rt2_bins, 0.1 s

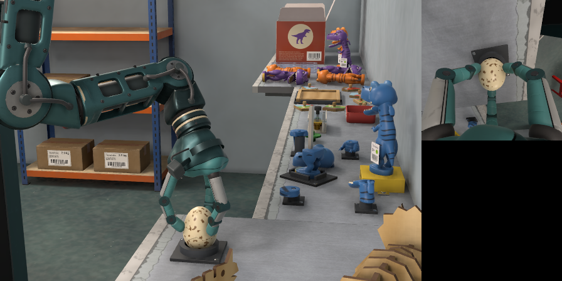R 267 89 57, 0 1 -100, -76 65 0, 48, tips 0 -31 152, 27 16 152, -29 17 151. Base. Camera 462 -888 457, -17 95 -25, 98 17 -1

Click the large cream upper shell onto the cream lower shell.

0 128 128 128 128 128 128 198 128 128 128 128 128 128 128 128 128 128 128 128
